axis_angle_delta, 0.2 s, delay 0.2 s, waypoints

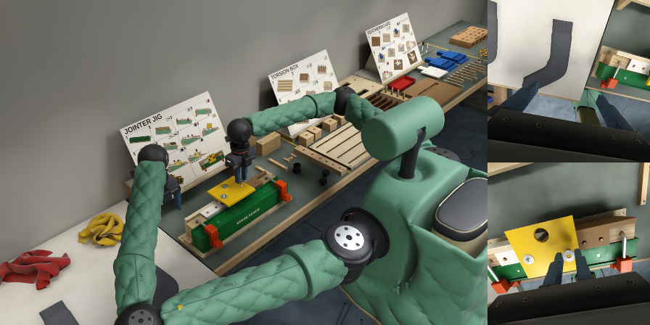R 673 49 156, 0 0 -100, 0 -100 0, 23. L 599 450 273, 0 0 -100, 0 -100 0, 110. Base. Camera -410 1044 1264, 60 -56 -58, -70 -72 -3

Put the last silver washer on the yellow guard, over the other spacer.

right position: -0.1 0.2 0.0; rotation: -0.91 0.05 0.42 0.3; gripper: 1.0
left position: 0.0 0.0 0.0; rotation: 0.39 -0.89 0.22 0.1
base: 0.0 0.0 0.0
